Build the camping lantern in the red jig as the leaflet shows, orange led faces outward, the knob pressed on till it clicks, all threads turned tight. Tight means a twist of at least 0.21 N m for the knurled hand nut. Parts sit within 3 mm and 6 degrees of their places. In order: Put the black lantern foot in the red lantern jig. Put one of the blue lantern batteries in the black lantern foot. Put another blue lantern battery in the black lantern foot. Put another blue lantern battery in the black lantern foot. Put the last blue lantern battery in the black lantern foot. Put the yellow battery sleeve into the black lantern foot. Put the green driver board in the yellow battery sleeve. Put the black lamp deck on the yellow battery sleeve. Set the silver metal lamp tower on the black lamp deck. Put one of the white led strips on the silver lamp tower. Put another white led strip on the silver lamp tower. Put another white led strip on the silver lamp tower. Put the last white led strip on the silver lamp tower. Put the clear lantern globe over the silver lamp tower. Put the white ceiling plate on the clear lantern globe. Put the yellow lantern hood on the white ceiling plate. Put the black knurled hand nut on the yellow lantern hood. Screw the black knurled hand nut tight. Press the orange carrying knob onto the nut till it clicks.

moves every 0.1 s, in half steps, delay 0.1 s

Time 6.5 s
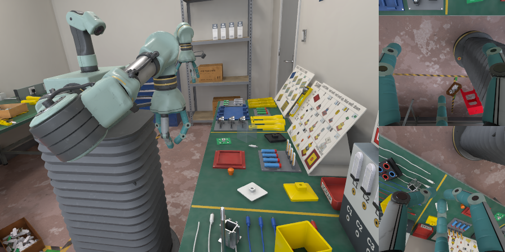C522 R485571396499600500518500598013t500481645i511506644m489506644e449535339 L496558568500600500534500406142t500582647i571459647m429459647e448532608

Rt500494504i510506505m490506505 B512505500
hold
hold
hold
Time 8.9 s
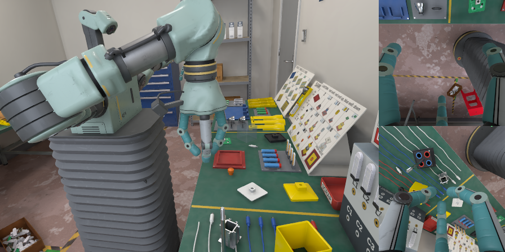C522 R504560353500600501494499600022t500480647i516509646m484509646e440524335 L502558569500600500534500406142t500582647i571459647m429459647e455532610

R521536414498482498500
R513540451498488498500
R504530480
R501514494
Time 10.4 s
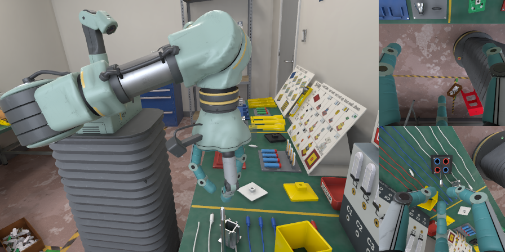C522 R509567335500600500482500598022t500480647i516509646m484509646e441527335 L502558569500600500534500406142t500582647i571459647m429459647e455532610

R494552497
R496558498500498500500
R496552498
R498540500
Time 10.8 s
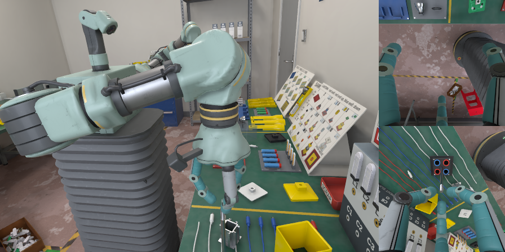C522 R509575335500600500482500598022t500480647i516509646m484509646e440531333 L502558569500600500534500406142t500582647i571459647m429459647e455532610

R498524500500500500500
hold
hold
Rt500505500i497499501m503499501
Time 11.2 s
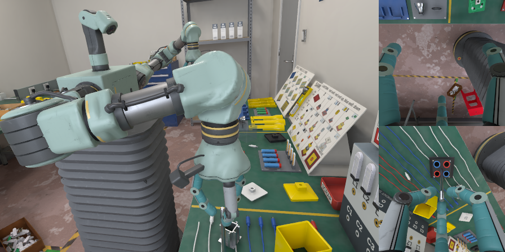C522 R509580335500600500481500598022t500480647i516509646m484509646e440534333 L502558569500600500534500406142t500582647i571459647m429459647e455532610

Rt500506500i496498501m504498501
Ri496498500m504498500
Rt500506500i495497500m505497500
Rt500506500i495497500m505497500
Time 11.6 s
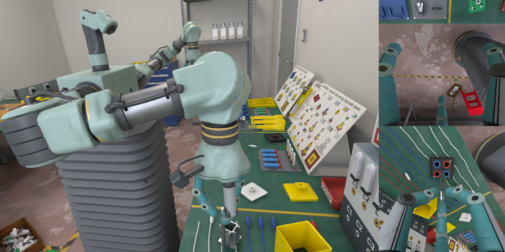C522 R509580335500600500481500598016t500485647i514508647m486508647e440534333 L502558569500600500534500406142t500582647i571459647m429459647e455532610

Rt500506500i495497500m505497500
Rt500502499i494497499m506497499
Rt500500499i498499499m504498499
Rt500505497i494497496m506497496
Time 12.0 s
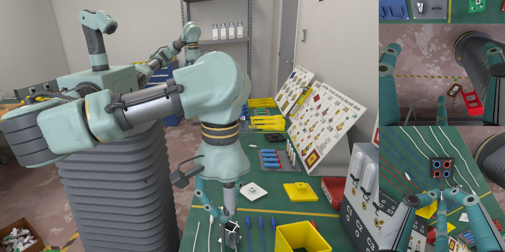C522 R509580335500600500482500598005t500490648i509505648m491505648e440534333 L502558569500600500534500406142t500582647i571459647m429459647e455532610

Rt500510496i490494494m510494494
Rt500513494i486492491m513493491
Rt500510495i489493493m511494493
hold
Rt500508496
Ri488493493
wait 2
R498488502
R498478504500496500500
R501462512500488500500
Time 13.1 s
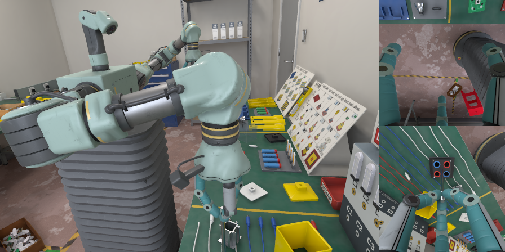C522 R509580335500600500482500598003t500492647i509505647m492505647e440534333 L502558569500600500534500406142t500582647i571459647m429459647e455532610

R501448524500478500500
R505432545500468500500
R509422563500458500500t500509495i487492492m512493493
R515418588500448500500t500510495m512492492
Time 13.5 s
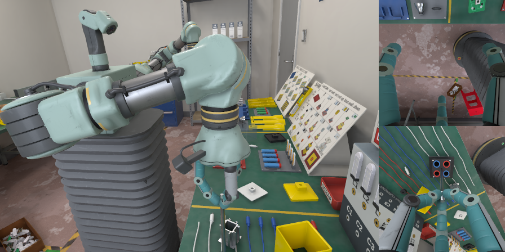C522 R510573338500600500472500596003t500492647i509505647m492505647e441530334 L502558569500600500534500406142t500582647i571459647m429459647e455532610

R517420608500442500500
R521428627500436500500
R521438641500434500500
R524450649500436500500
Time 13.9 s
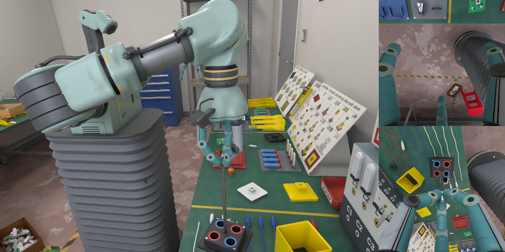C522 R512561354500600500443500582002t500492647i509505647m492504647e447521339 L502558569500600500534500406142t500582647i571459647m429459647e455532610

R524458653500438500500
R524466655502438500500
R524472655502440500500
R526480656502440500500
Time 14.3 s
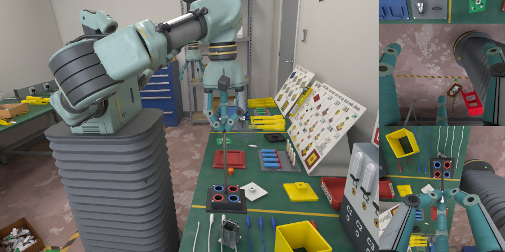C522 R517553379500600499417500556002t500492647i509505647m492504647e457514348 L502558569500600500534500406142t500582647i571459647m429459647e455532610

R526484656502440500500
R525488658502440500500
R525492658502440500500
R525498658502440498500
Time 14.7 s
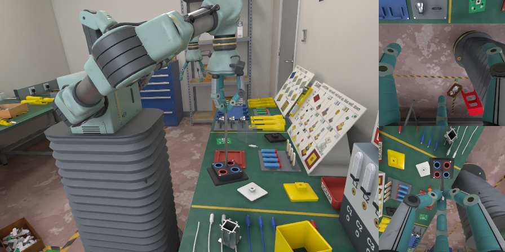C522 R521551406499600499403499524002t500492647i509505647m492504647e470510362 L502558569500600500534500406142t500582647i571459647m429459647e455532610

R526502656502440498500
R524508655502440498500m513494493e568502620
R524514653500438500500e563508627
R524522653500436500500
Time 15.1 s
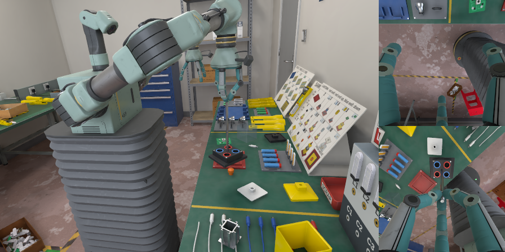C522 R526551432499600500401499490002t500492647i509505647m492504647e481508380 L502558569500600500534500406142t500582647i571459647m429459647e455532610

R524530649502434500500
R522544637502432498500
R517554621502434498500
R514562598502440498500
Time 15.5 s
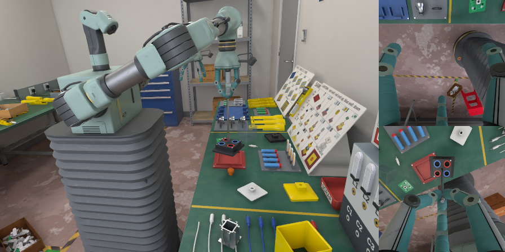C522 R530556458499600499412499453002t500492647i509505647m492505647e490510402 L502558570500600500534500406142t500582647i571459647m429459647e455532610

R510564577502450498500
R506560553502462498500
R503552532500472498500
R501538514
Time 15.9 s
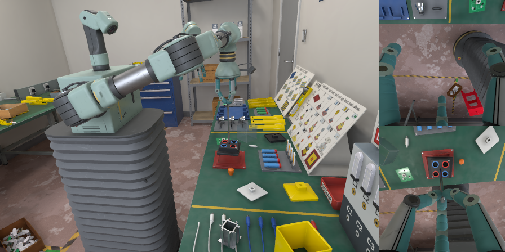C522 R532567473499600500430500428002t500492647i509505647m492505647e494516414 L502558569500600500534500406142t500582647i571459647m429459647e455532610

R497526506500492500500
hold
Ri487491492m513492492
hold
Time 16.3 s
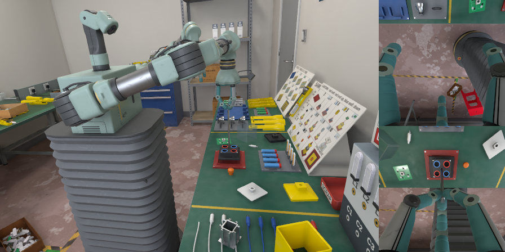C522 R533573475499600500436499423002t500492647i509505647m492505647e495520416 L502558569500600500534500406142t500582647i571459647m429459647e455532610

hold
hold
hold
R496496496
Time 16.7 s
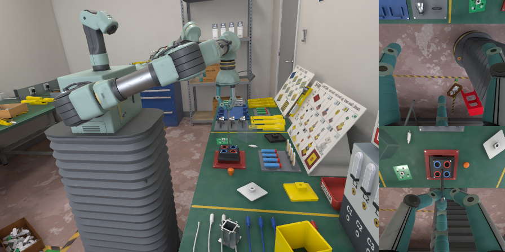C522 R533573475499600500436499423002t500492647i509505647m492505647e495520416 L502558569500600500534500406142t500582647i571459647m429459647e455532610

R497496494
hold
hold
hold
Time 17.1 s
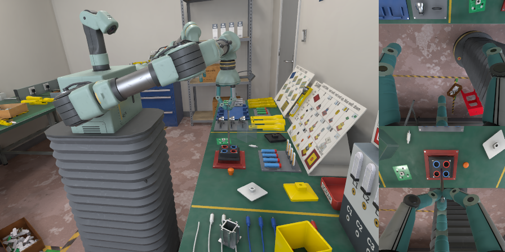C522 R533573475499600500436500423002t500492647i509505647m492505647e495520415 L502558569500600500534500406142t500582647i571459647m429459647e455532610

hold
R496496500
R496498502
R498502502
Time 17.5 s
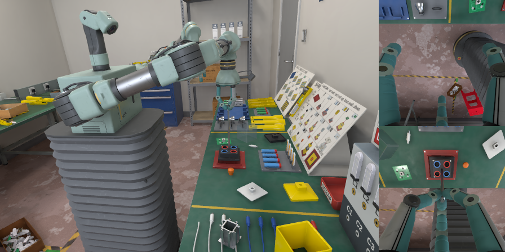C522 R533573474499600500436499423002t500492647i509505647m492505647e495520415 L502558569500600500534500406142t500582647i571459647m429459647e455532610

R498504502
R498508502
R498508502
R498510502
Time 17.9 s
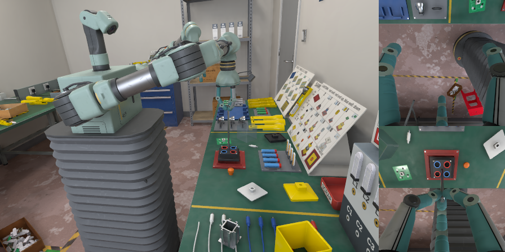C522 R533574475499600500436499423002t500492647i509505647m492505647e495521416 L502558569500600500534500406142t500582647i571459647m429459647e455532610

R498510500
R498512500
R496512498
R496512498
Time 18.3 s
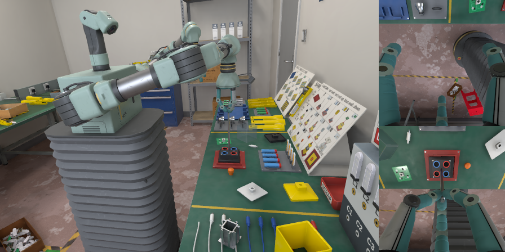C522 R533576476500600500436500423002t500492647i509505647m492505647e495522416 L502558569500600500534500406142t500582647i571459647m429459647e455532610

R496496498
Ri486492491m512493492
hold
hold
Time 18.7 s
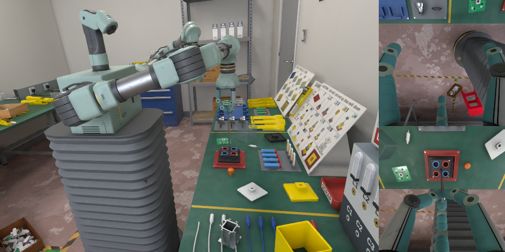C522 R533577475500600500436500423002t500492647i509505647m492505647e495522416 L502558569500600500534500406142t500582647i571459647m429459647e455532610

hold
R496496498
hold
hold
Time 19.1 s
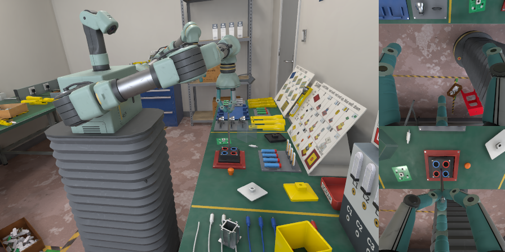C522 R533577476499600500436500423002t500492647i509505647m492505647e495522416 L502558569500600500534500406142t500582647i571459647m429459647e455532610

R496494500
hold
R496494498
R496494498
hold
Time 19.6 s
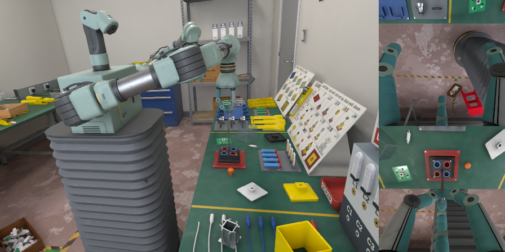C522 R533576476499600500436499423002t500492647i509505647m492505647e495522416 L502558569500600500534500406142t500582647i571459647m429459647e455532610

R498494498
hold
hold
R496496498
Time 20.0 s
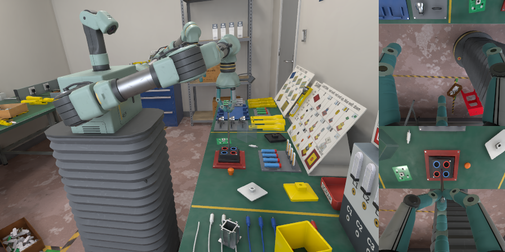C522 R533576476499600500436500423002t500492647i509505647m492505647e495522416 L502558569500600500534500406142t500582647i571459647m429459647e455532610

hold
hold
R496498498
R496500498
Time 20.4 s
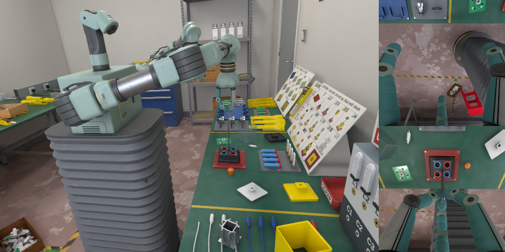C522 R533576476499600500436499423002t500492647i509505647m492505647e495522416 L502558569500600500534500406142t500582647i571459647m429459647e455532610

R496504498
R496508498
R496510496
R496510496
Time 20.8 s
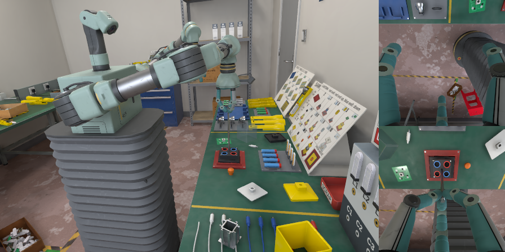C522 R533577476499600500436500423002t500492647i509505647m492505647e495522416 L502558569500600500534500406142t500582647i571459647m429459647e455532610

R496508496
R496506498
hold
R496496498
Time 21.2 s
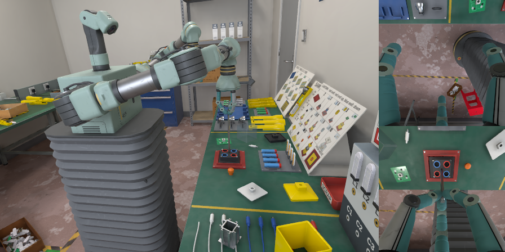C522 R533579475500600500436500423002t500492647i508505647m492505646e496523415 L502558569500600500534500406142t500582647i571459647m429459647e455532610

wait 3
Rt501509495i486493492
hold
Rt501508496i489494494m511495494
Rt500503499i496498498m504498498
Rt500499500i501500500m499500500
Rt500498500i502501500m498501500
Rt500497500i503501500m497501500
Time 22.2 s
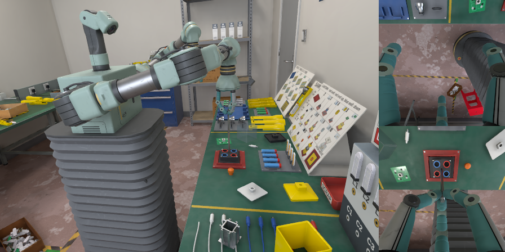C522 R533578475499600500436500423005t500490647i510506647m490505647e496523415 L502558569500600500534500406142t500582647i571459647m429459647e455532610

Rt500496499i503502499m497502499
Rt500492500i505503500m494503500
Ri504503500m496503500
Rt500496500i503502500
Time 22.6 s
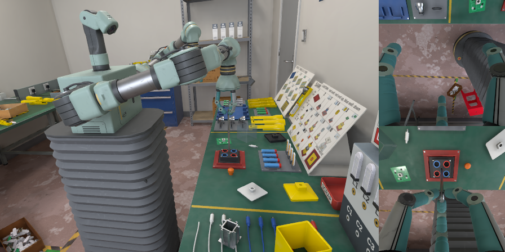C522 R533578475499600500436499423015t500484647i513508647m486507646e496523415 L502558569500600500534500406142t500582647i571459647m429459647e455532610

Rm499501500
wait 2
R496474500
R500448496500496496500t500497500i502501500m498501500
R511420487499480486500
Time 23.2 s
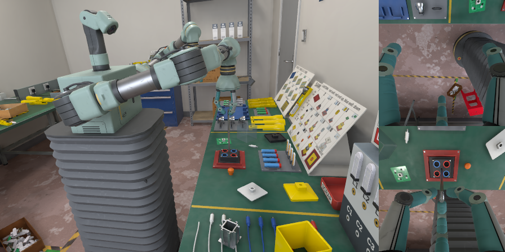C522 R533578475499600500436499423020t500482646i515509647m485509647e496523415 L502558569500600500534500406142t500582647i571459647m429459647e455532610

R525414472497460474500t500498500i502501500m498501500
R547440453494442463500
R567480439491432457500
R582532426485428454500
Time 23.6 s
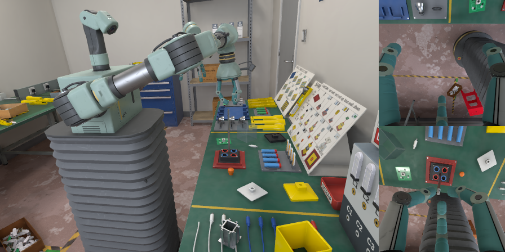C522 R536567473508600500446504416024t500479646i517510647m483510647e493514413 L502558570500600500534500406142t500582647i571459647m429459647e455532610

R586570425481428454500
R582602428476434457500
R571622437476440461500
R556636448478450465500e512600447
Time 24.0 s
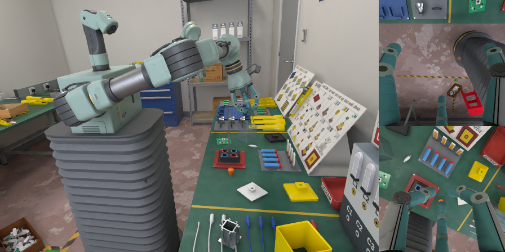C522 R552574460537593500491504400025t500479646i517510647m483510647e493519400 L502558569500600500534500406142t500582647i571459647m429459647e455532610

R543644458479458470500
R529644471483466474500
R518634482484472478500
R509608489490482485500
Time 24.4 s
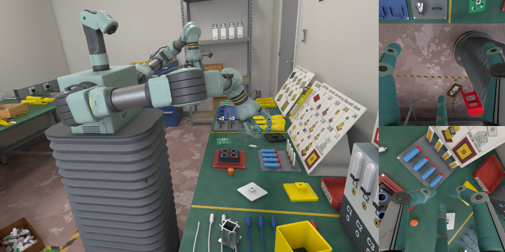C522 R562598453553585501517490402025t500479646i518510647m483510647e495535393 L502558569500600500534500406142t500582647i571459647m429459647e455532610

R501576494493490491500
R498542496
hold
hold
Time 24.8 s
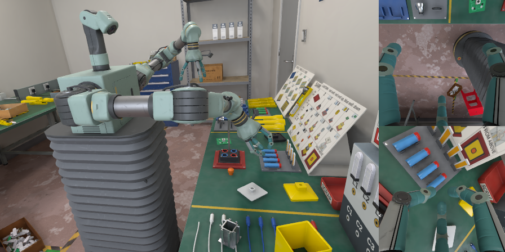C522 R563613452558581501524484404025t500479646i518510647m483510647e495545392 L502558569500600500534500406142t500582647i571459647m429459647e455532610

hold
hold
R506512501
R516530502
R528548503
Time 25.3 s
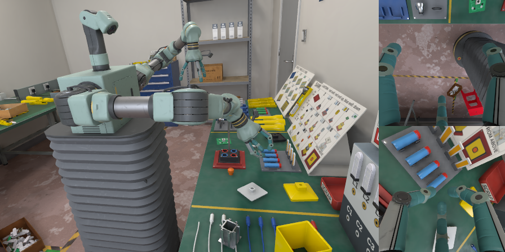C522 R564614451558581501524484404025t500479646i518510647m483510647e495546392 L502558569500600500534500406142t500582647i571459647m429459647e455532610

R534554502
R536556502
R532554501
R522546498
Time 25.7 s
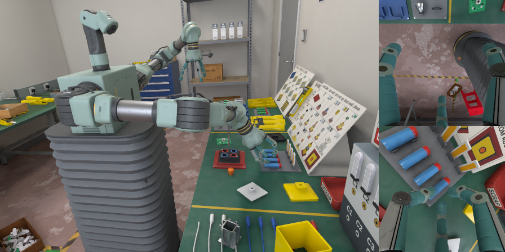C522 R569623452558581501524484404025t500479646i518510647m483510647e496553396 L502558569500600500534500406142t500582647i571459647m429459647e455532610

R512536499
R504520498
R500510498
hold
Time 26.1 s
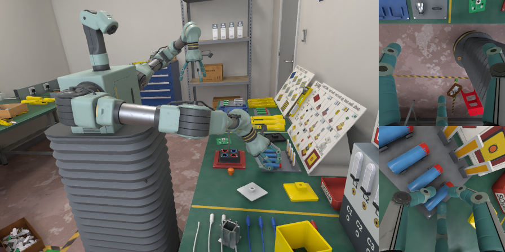C522 R573630452558581501524484404024t500479646i518510647m483510646e496559399 L502558569500600500534500406142t500582647i571459647m429459647e455532610

Rm497500501
R498500500
Rt500504500m500498501
Rt500505500m501498501
Rt500502500m502498501
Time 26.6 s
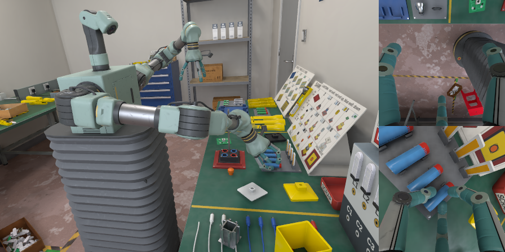C522 R573630452558581501524484404022t500481647i518510647m485510646e496559399 L502558569500600500534500406142t500582647i571459647m429459647e455532610

Rt500502499i496498499m500499500
Rt500505497i492495496m504496497
Rt500508496i488493495m507494495
Rt500505498i493496497m504496497
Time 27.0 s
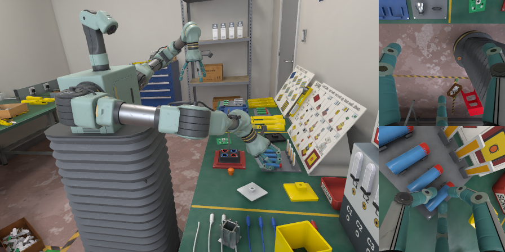C522 R573630452559581501524484404020t500482646i517510646m486509646e496559400 L502558569500600500534500406142t500582647i571459647m429459647e455532610

R494496499499500492500
R494492499498500486500
R494484499498502486500i496498499
R496474500t500505498m505495497
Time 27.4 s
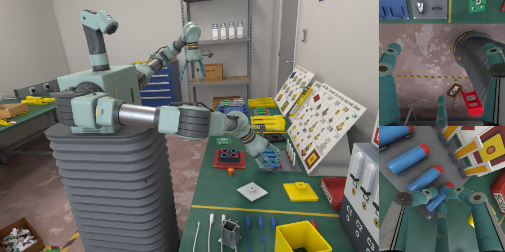C522 R573630452563578500523482404017t500482646i513508645m487509645e496559399 L502558569500600500534500406142t500582647i571459647m429459647e455532610

R496464498m505494497
R498462498t500506497
R496470498m505493497
Rt500506498
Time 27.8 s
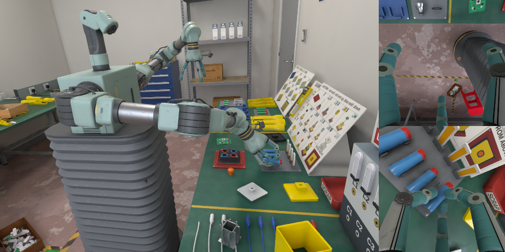C522 R573625452564577499522481404015t500483646i512507645m487509645e496557398 L502558569500600500534500406142t500582647i571459647m429459647e455532610

hold
Ri500500501m505492497
hold
hold
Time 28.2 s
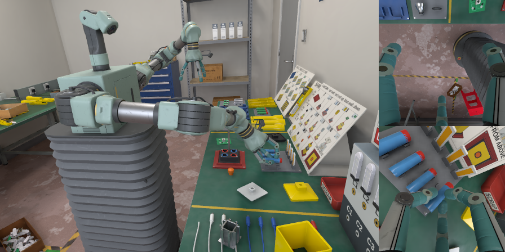C522 R572624452564577499522481404016t500483646i512507645m487509646e496555398 L502558569500600500534500406142t500582647i571459647m429459647e455532610

R489484489510504501500t500504498i499499499m504495498
R480472476523508507500i500499499m503496498
R464458464541516512500
R448452460554524518500
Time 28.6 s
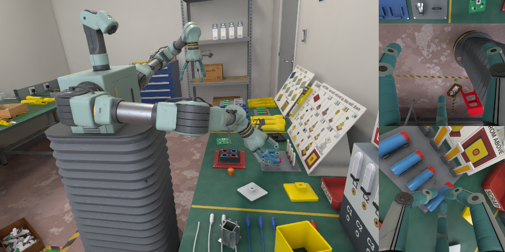C522 R571622450563578503519488403015t500483646i511507645m486509646e496555394 L502558570500600500534500406142t500582647i571459647m429459647e455532610

R431454467564530523500t500503499
R424458478567532529500t500504498m505495497
R418464491569534533500i498500499m506494496
R417470501566534537500t500505498i497499499
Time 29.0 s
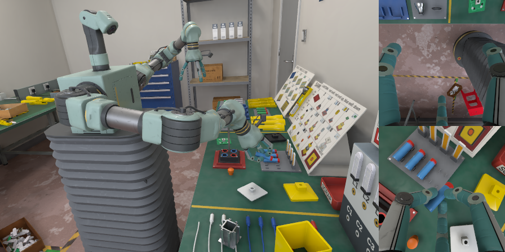C522 R560615446554581522502524403016t500483646i512506645m486509646e489556377 L502558569500600500534500406142t500582647i571459647m429459647e455532610

R416476511564534543500t500506497i496498498m507493495
R418482515561534547500t500507497m507492495
R419486524559534551500t500508497i497498498m508491495
R420490530557534552500t500506497i499500499m506492496
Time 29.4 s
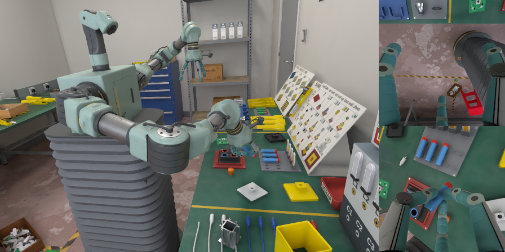C522 R546611448540581542474554420013t500483646i509506643m487509645e482562367 L502558569500600500534500406142t500582647i571459647m429459647e455532610

R426494538554532556500t499507497i499499499m507492495
R431498541552532558500i501500500m506492496
R438502550550530562500t499505498i502501502m505493497
R448508557545528565500
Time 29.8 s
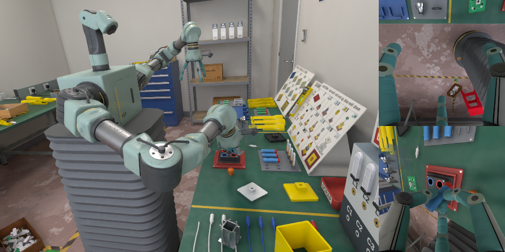C522 R534610455524576561441561447013t500483646i509505643m487509645e477571363 L502558569500600500534500406142t500582647i571459647m429459647e455532610

R463514562539524565500
R477520564534520558500
R489528549524514543500t500503499i501500500m503495498
R495534532513508526500
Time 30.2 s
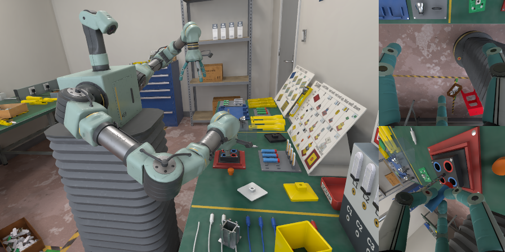C522 R527613465508566574416544469015t500483646i511506645m487509645e477581368 L502558569500600500534500406142t500582647i571459647m429459647e455532610

R497526514507504511500
hold
hold
hold
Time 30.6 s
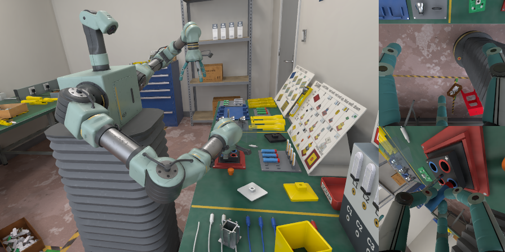C522 R527617468504563577412539473016t500482647i512506645m487509646e476586372 L502558569500600500534500406142t500582647i571459647m429459647e455532610

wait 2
R498498496500500502500
hold
R498500496
R498504498
